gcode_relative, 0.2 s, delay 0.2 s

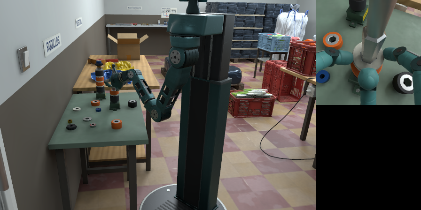R 44 -554 140, -31 -71 -63, -75 59 -31, 42, tips 0 -33 143, 29 17 155, 19 -11 99. Base. Camera 1015 725 636, -68 -64 -36, -69 73 2

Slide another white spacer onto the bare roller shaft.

G91 G1 X-0.3 Y-0.2 Z-3.7 A0.0 B0.0 C0.0 S38.3
